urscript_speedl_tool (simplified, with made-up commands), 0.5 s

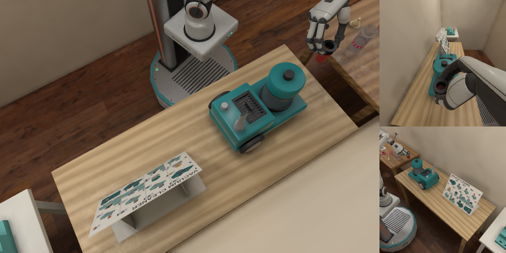R 482 825 605, 20 82 -54, -94 0 -35, 43, tips 21 34 176, 34 97 177, 9 100 178, -14 61 80, -31 60 72. Base. Camera 1133, -4 94 34, 100 4 0

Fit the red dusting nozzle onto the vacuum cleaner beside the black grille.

speedl(in_tool([0.093, 0.178, -0.105, -0.08, 0.00, 0.11]), a=5)
rq_move(202)
set_thumb([0.000, 0.000, 0.000])
set_index([0.000, 0.000, 0.000])
set_middle([0.000, 0.000, 0.000])
set_ring([0.000, 0.000, 0.000])
set_little([0.000, 0.000, 0.000])
set_base([0.000, 0.000, 0.000])
